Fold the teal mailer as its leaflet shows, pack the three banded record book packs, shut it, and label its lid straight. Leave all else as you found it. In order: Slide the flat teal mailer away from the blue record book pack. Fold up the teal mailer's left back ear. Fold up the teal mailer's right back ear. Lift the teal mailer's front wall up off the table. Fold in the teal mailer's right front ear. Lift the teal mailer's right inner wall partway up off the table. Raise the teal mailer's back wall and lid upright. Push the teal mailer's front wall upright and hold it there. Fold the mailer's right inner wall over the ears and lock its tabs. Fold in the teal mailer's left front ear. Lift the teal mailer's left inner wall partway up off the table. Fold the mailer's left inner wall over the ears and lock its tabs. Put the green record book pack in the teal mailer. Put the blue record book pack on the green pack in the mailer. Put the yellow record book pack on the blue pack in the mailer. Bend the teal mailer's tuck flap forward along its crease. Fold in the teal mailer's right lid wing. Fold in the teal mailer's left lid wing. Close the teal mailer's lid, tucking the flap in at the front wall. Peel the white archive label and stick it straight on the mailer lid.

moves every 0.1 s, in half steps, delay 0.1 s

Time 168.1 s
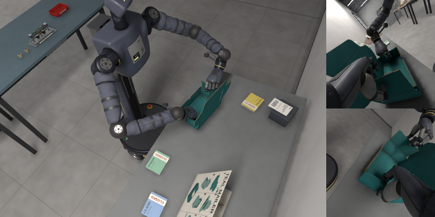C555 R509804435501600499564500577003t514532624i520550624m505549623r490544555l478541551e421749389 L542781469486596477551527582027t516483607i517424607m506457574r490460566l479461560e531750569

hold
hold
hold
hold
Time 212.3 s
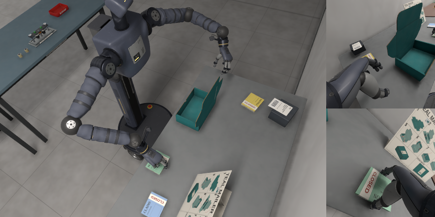C555 R463810370500600500585500448088t515495624i524599626m506599625r490541563l479539557e369726385 L564776507464591477445500584062t515491624i524414625m506414625r490460566l479461559e521738603

Rl501501498
Rr500500497l500500498
hold
Rr499501497l500500498
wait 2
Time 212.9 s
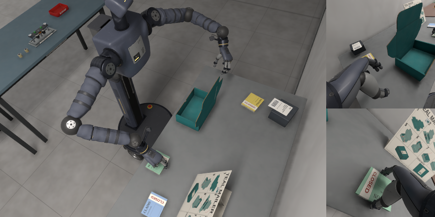C555 R463810370500600500585500448088t515496624i524599626m506599625r490541558l479540553e369726385 L564776507464591477445500584062t515491624i524414625m506414625r490460566l479461559e521738603

R500488500r500501498l500501499
R500472500
R500444500
R499424502r500501499l500501499
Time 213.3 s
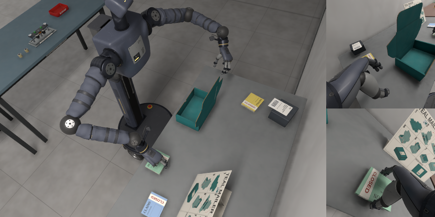C555 R463806370500600500585500448088t515496624i524599626m506599625r490542556l478541552e369724385 L564776507464591477445500584062t515491624i524414625m506414625r490460566l479461559e521738603

R500444500
hold
R500500500
hold
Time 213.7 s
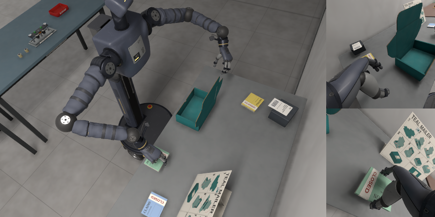C555 R463797370500600500585500448088t515496624i524599626m506599625r490543556l478542551e367718385 L564776507464591477445500584062t515491624i524414625m506414625r490460566l479461559e521738603

hold
hold
R525480535
R551464569
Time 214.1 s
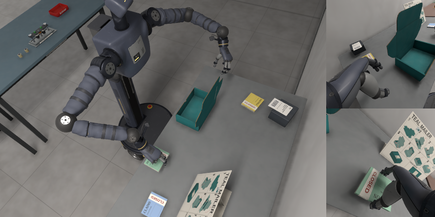C555 R463797370500600500585500448088t515496624i524599626m506599625r490543556l478542551e367718385 L564776507464591477445500584062t515491624i524414625m506414625r490460566l479461559e521738603

R562456583
R562456583
R560458583
R560458583
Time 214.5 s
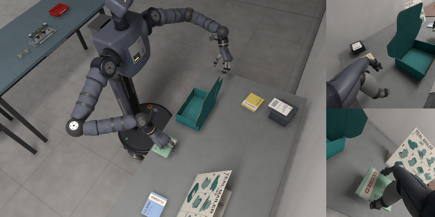C555 R476788388500600500585500448088t515496624i524599626m506599625r490543556l478542551e374729384 L564776507464591477445500584062t515491624i524414625m506414625r490460566l479461559e521738603

R560460583e583566503
R562464583e597560507
R563472584e607560514
R563482586500502500500e611558523
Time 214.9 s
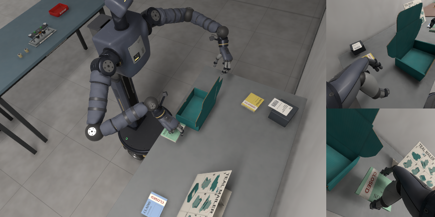C555 R489780406500600500585500448088t515496624i524599626m506599625r490543556l478542551e392744385 L564775507464591477445500584062t515491624i524414625m506414625r490460566l479461559e521738603

R562494588e609552533
R563504589e607544541
R563512589
R563516586
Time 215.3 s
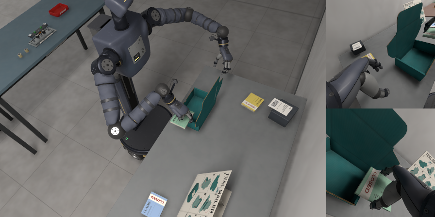C555 R503779426500600500585500447088t515496624i524599626m506599625r490543556l478542551e416755392 L564776507464591477445500584062t515491624i524414625m506414625r490460566l479461559e521738603

R563518586
R563518586
R563518586e581514562
R558516582e571508559
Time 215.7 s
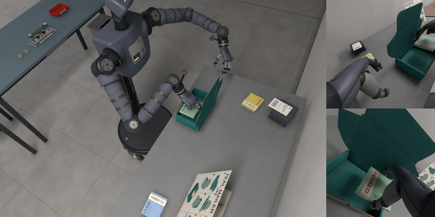C555 R516783444500600500585500447088t515496624i524599626m506599625r490543556l478542551e436762405 L564776507464591477445500584062t515491624i524414625m506414625r490460566l479461559e521738603

R535510551e542504538
R512502517
hold
hold
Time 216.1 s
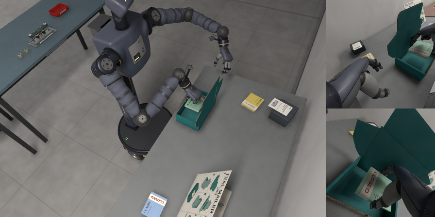C555 R523785454500600499585500447088t515496624i524599626m506599625r490543556l478542551e446763414 L564776507464591477445500584062t515491624i524414625m506414625r490460566l479461559e521738603

hold
hold
R500526500
R498550499
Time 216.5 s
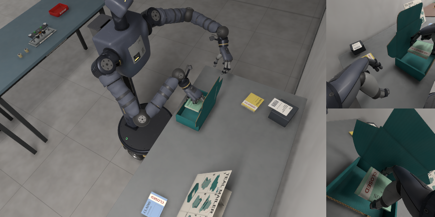C555 R523786454501600500585499447088t515496624i524599626m506599625r490543556l478542551e445763414 L564776507464591477445500584062t515491624i524414625m506414625r490460566l479461559e521738603

R498562499
R498562499
R500560500
R499556502e485512504
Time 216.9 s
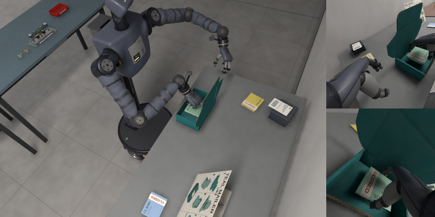C555 R523799453500600500585500447088t515496624i524599626m506599625r490543556l478542551e441767415 L564776507464591477445500584062t515491624i524414625m506414625r490460566l479461559e521738603

R499542502
R498526499
R498518499
R500516500t501517502i500490502m499491500
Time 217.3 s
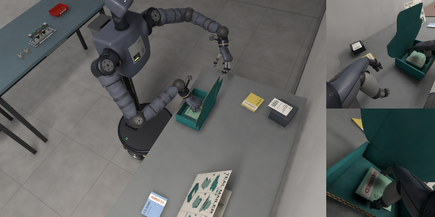C555 R523808453500600500585500447088t515496624i524599626m506599625r490543556l478542551e438769416 L564776507464591477445500584062t515491624i524414625m506414625r490460566l479461559e521738603

Rt500506501i500497501m500497500
R500502500t500499500i500501500m500501500
Rt500498500i500502500m500502500
Rt500498500i500503500m500503500
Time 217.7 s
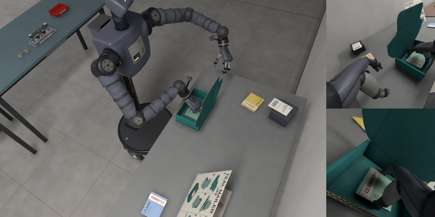C555 R523809453500600500585500447092t515493624i524601625m506600625r490543556l478542551e438770416 L564776507464591477445500584062t515491624i524414625m506414625r490460566l479461559e521738603

Rt500497500i500503499m500504500
Rt500496499i500503499m500505500r500500503l500499504
Rr500499503l500499503
Ri500504499r500498507l501498506
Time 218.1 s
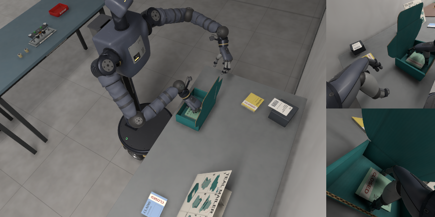C555 R523809453500600500585500447096t515489623i524603625m506605625r490542557l478541553e438770416 L564776507464591477445500584062t515491624i524414625m506414625r490460566l479461559e521738603

Rr500499503l501499503
Rr500500502l500500503
Rr500500502l500500502
Rl501499502
Rr500500502l501500501
Rr500500502l501500501
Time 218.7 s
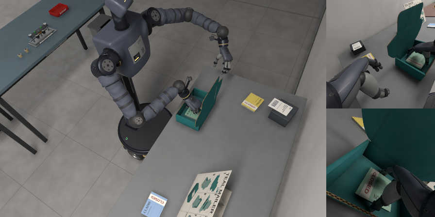C555 R523809453500600500585500447096t515488623i524606624m506606625r490541564l479539559e438770416 L564776507464591477445500584062t515491624i524414625m506414625r490460566l479461559e521738603

Rl500500501
hold
Rr500499501
hold
R500492500
R500456500
R498416499
R494398495e525470481
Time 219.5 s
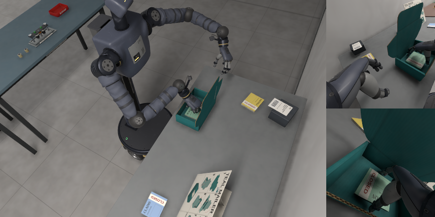C555 R523806453500600500585500447096t515488623i524606624m506606625r490540566l479539560e438769416 L564776507464591477445500584062t515491624i524414625m506414625r490460566l479461559e521738603

R487404485e519468474
R467432457e484476459
R447462432502498501500e448482443 L498500499
R437480418
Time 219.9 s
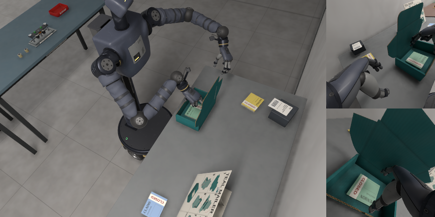C555 R519786449501600500585499447096t515488623i524606624m506606625r490540566l479539560e440763410 L564776507464590477445500584062t515491624i524414625m506414625r490460566l479461559e521738603

R434484417500498500500
R435484419499498502500
R437484420499498502500
R437482418500498500500e403456448
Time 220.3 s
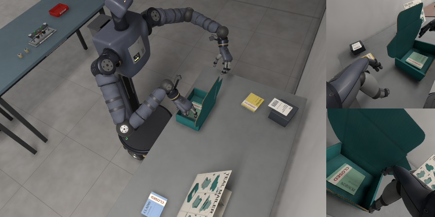C555 R505782431500600500586500449096t515488623i524606624m506606625r490540566l479539560e423759397 L563776507464591477445500584062t515491624i524414625m506414625r490460566l479461559e521738603

R436484417500498500500e398446453
R436484417500498500500
R437486418
R441490416500498500500
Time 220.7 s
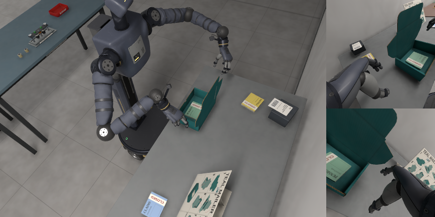C555 R492779413501600500587500450096t515488623i524606624m506606625r490540566l479539560e401748387 L564776507464591477445500584062t515491624i524414625m506414625r490460566l479461559e521738603

R448496410
R455502405500498500500
R462510404
R468516402500498500500
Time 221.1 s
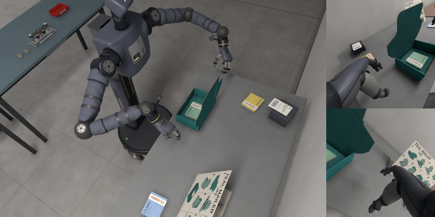C555 R480778394500600500587500451096t515488623i524606624m506606625r490540566l479539560e381733383 L563776507464591477445500584062t515491624i524414625m506414625r490460566l479461559e521738603

R472520402
R473520400
R475520401500500500500
R475522401500498500500
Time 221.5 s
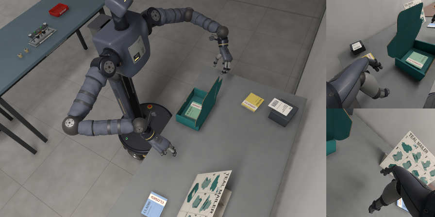C555 R474782373500600500588500452096t515488623i524606624m506606625r490540566l479539560e372722383 L563776507464591477445500584062t515491624i524414625m506414625r490460566l479461559e521738603

R475522401
R473520400
R475520401
R475522401500498500500
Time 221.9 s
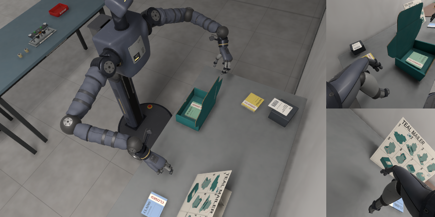C555 R469786351500600501588500453096t515488623i524606624m506606625r490540566l479539560e372721383 L563776507464591477445500584062t515491624i524414625m506414625r490460566l479461559e521738603

R474522403
R473520400497498501500
R473522400497498501500
R476520399
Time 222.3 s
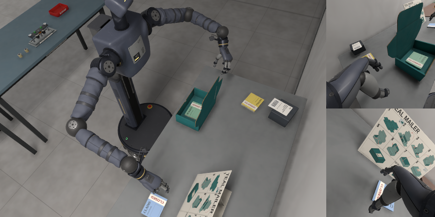C555 R463791329500600501589500454096t515488623i524606624m506606625r490540566l479539560e377728383 L563776507464591477445500584062t515491624i524414625m506414625r490460566l479461559e521738603

R476520408
R483514443
R494504481497498501500
hold
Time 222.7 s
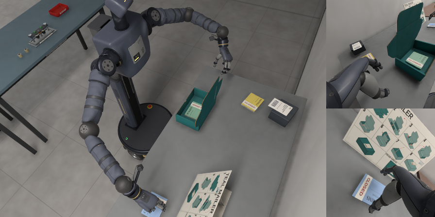C555 R459795311501600501589500455096t515488623i524606624m506606625r490540566l479539560e389735382 L564776507464591477445500584062t515491624i524414625m506414625r490460566l479461559e521738603

R497498501
hold
R500506500
R498526499
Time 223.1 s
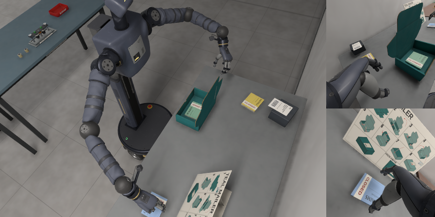C555 R459795311500600500590500456096t515488623i524606624m506606625r490540566l479539560e389735382 L563776507464591477445500584062t515491624i524414625m506414625r490460566l479461559e521738603

R496546498
R498554499500502500500e520518501
R500554500
R500544500
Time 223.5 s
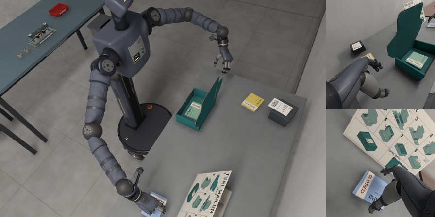C555 R458803311500600500589500455096t515488623i524606624m506606625r490540566l479539560e392738383 L563776507464591477445500584062t515491624i524414625m506414625r490460566l479461559e521738603

R500534500
R500516500
hold
hold
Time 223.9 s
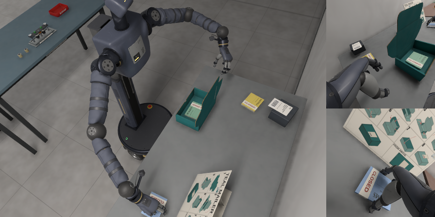C555 R459810311500600500589500455096t515488623i524606624m506606625r490540566l479539560e395741384 L564776507464591477445500584062t515491624i524414625m506414625r490460566l479461559e521738603

Rt500504501i500493501m500496500
Rt500511501i500485501m500488500
Rt500511501i500486501m500488500
Rt500503501i500503500m500488500
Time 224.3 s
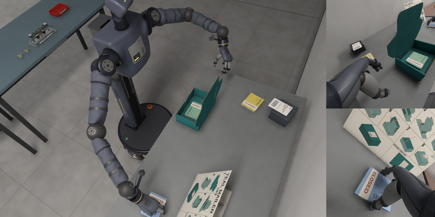C555 R458810311500600500589500455090t514493624i524597625m506599625r490540566l479539560e395741384 L564776507464591477445500584062t515491624i524414625m506414625r490460566l479461559e521738603

Rt501508502i499498501m500500501
Rt501518503i499492501m500497501r500501498l500500498
Rt500526502i499487501m500492500r500500497l501500497
Rt500526502i500487501m500489500r500500497
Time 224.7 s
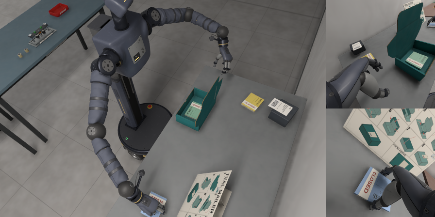C555 R458810311500600500589500455089t515494624i524598625m506599626r490540565l479539558e395741384 L563776507464591477445500584062t515491624i524414625m506414625r490460566l479461559e521738603

Rr500500497l501501497
R500500500t500524502i499486502r500500497
Rr500500497l500500498
Rr500500497l500500498
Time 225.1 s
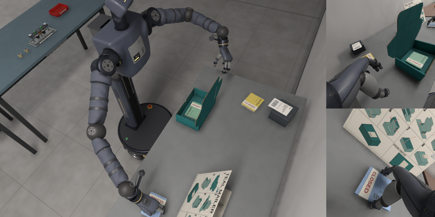C555 R458810311500600500589500455088t514495624i524598625m506599625r490540561l479540555e395741384 L563776507464591477445500584062t515491624i524414625m506414625r490460566l479461559e521738603

hold
Rt501524502r500501498l500501498
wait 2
R500488500r499501498l500501499
R500472500
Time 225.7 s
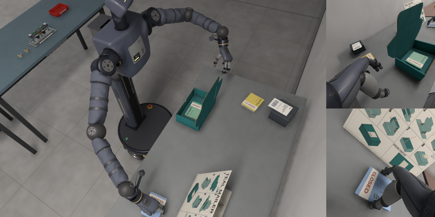C555 R458810311500600500589500455088t514495624i524598625m506599625r491541558l479541552e395741384 L563776507464591477445500584062t515491624i524414625m506414625r490460566l479461559e521738603

R498442499
R500424500r500502499
R500444500
hold
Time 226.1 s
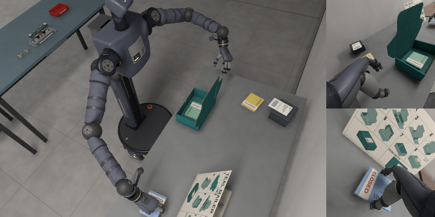C555 R458800310500600500589500455088t514495624i524598625m506599625r490542556l478542551e390736382 L563776507464591477445500584062t515491624i524414625m506414625r490460566l479461559e521738603

hold
hold
hold
hold
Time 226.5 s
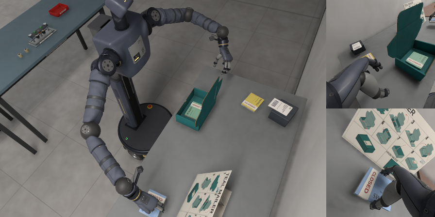C555 R459798310500600500589500455088t514495624i524598625m506599625r490543556l478542551e390735382 L564776507464591477445500584062t515491624i524414625m506414625r490460566l479461559e521738603

R499496502
hold
hold
hold
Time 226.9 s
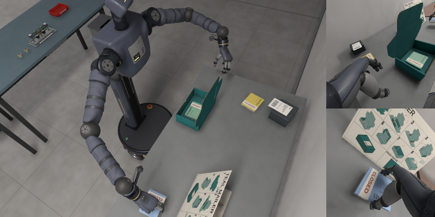C555 R458797311500600500589500455088t514495624i524598625m506599625r490543556l478542551e390735382 L564776507464591477445500584062t515491624i524414625m506414625r490460566l479461559e521738603

R508488542
R521478584
R524474605
R526474606500502500500
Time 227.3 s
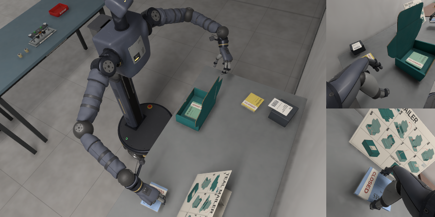C555 R461795322500600500589500455088t514495624i524598625m506599625r490543556l478542551e382732383 L563776507464591477445500584062t515491624i524414625m506414625r490460566l479461559e521738603

R528474603
R529476601503502499500
R527476600
R526476602
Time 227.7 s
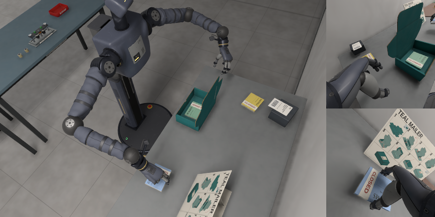C555 R467789344500600500588500453088t514495624i524598625m506599625r490543556l478542551e373724383 L564776507464591477445500584062t515491624i524414625m506414625r490460566l479461559e521738603

R526474602
R527474600500502500500
R527476600t502524502m499489500
R527476600502502501500e515514496
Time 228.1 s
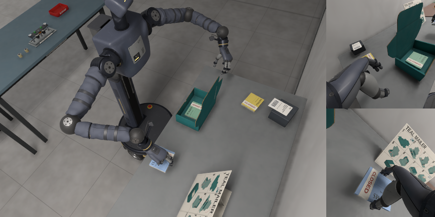C555 R472784366500600499588500453088t514495624i524598625m506599625r490543556l478542551e371721384 L563776507464591477445500584062t515491624i524414625m506414625r490460566l479461559e521738603

R527476600
R529476601
R531480600502502501500
R537484598
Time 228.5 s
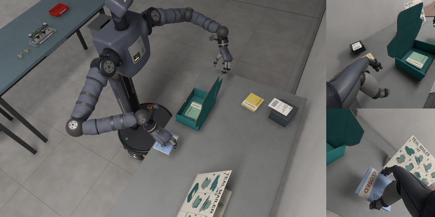C555 R478779388500600500588500452088t515495624i523598625m506598625r490543556l478542551e376727383 L563776507464591477445500584062t515491624i524414625m506414625r490460566l479461559e521738603

R545492595500502500500
R553498593
R559506589
R563510586500502500500
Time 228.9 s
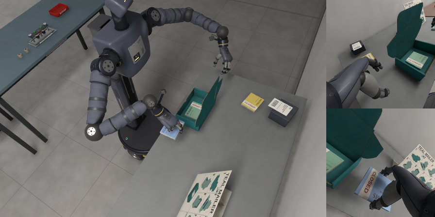C555 R488778408500600500587500450088t515495624i523598625m506598625r490543556l478542551e392743385 L563776507464591477445500584062t515491624i524414625m506414625r490460566l479461559e521738603

R564512583e606554534
R566514583t500523502m500489500e603544539
R566514583500502500500e602538546
R564514583
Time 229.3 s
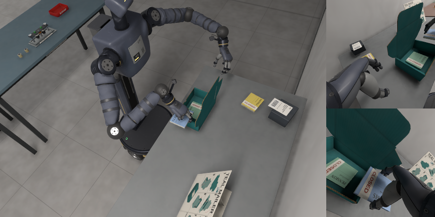C555 R502781427500600500586500449088t515495624i523598625m506598625r490543556l478542551e415755392 L564776507464591477445500584062t515491624i524414625m506414625r490460566l479461559e521738603

R564512583
R564512583500502500500
R564512583
R560512578501502498500
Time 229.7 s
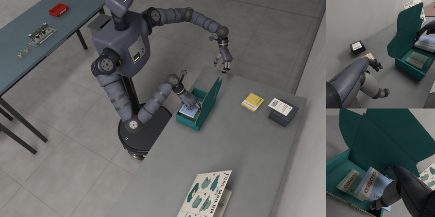C555 R516784445499600500585501448088t515495624i523598625m506598625r490543556l478542551e435762405 L564776507464591477445500584062t515491624i524414625m506414625r490460566l479461559e521738603

R536508549e542502536
R512502517
hold
hold
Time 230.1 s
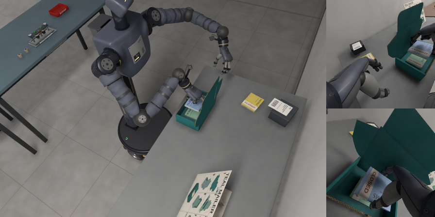C555 R523785454500600500585500447088t515495624i523598625m506598625r490543556l478542551e445763414 L564776507464591477445500584062t515491624i524414625m506414625r490460566l479461559e521738603

hold
R500498500
Rt499523502i500485502
R499498497
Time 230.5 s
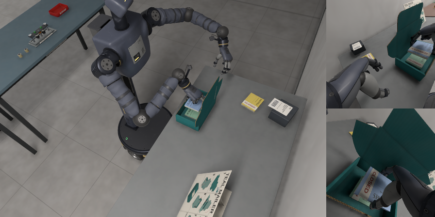C555 R523785454500600500585500447088t515495624i523598625m506598625r490543556l478542551e445763414 L564776507464591477445500584062t515491624i524414625m506414625r490460566l479461559e521738603

hold
hold
R500500500
hold
R500512500t502524502i499486501
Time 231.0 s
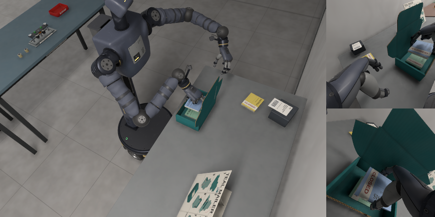C555 R523785453500600500585500447088t513495624i524597626m506598625r490543556l478542551e445763413 L564776507464591477445500584062t515491624i524414625m506414625r490460566l479461559e521738603

R499532502
R499548502
R500552500
R500552500
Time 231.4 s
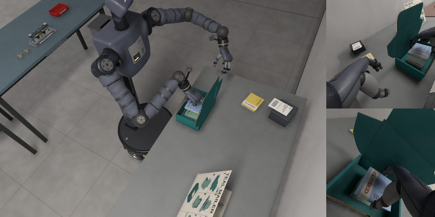C555 R523791453500600500585500447088t513494624i524597625m506598625r490543556l478542551e443765414 L564776507464591477445500584062t515491624i524414625m506414625r490460566l479461559e521738603

R499550502
R499542502
R498530499e494502499
R500520500t503524502
